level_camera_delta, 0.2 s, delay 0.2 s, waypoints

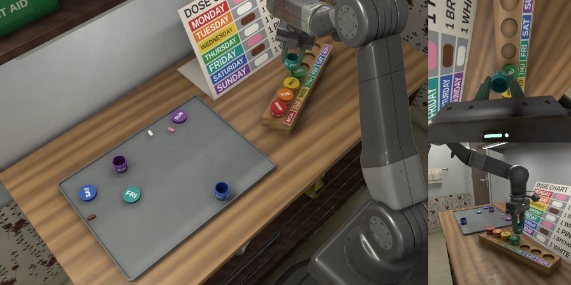R 225 907 962, -1 100 0, 91 0 -41, 38. Base. Camera 1856, -1 81 58, 100 2 0

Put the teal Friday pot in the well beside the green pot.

R548515536501501500490 B500500500
